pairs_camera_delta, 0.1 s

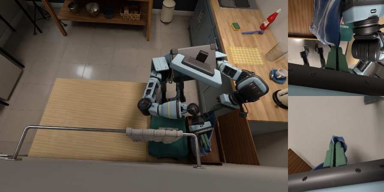R 343 272 725, 25 94 -25, -97 24 -9, 3. L 400 77 767, -42 47 77, -90 -27 -33, 3. Base. Camera 1131, 4 -42 -91

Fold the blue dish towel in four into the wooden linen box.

R: position x=-6 y=+4 z=+3 rotation rx=-0.4 ry=-0.3 rz=+1.4 grip=-3 | L: position x=-5 y=-2 z=+0 rotation rx=+0.0 ry=-0.1 rz=+0.2 grip=-3 | base forward=+0 left=+0 turn_left=+0.0
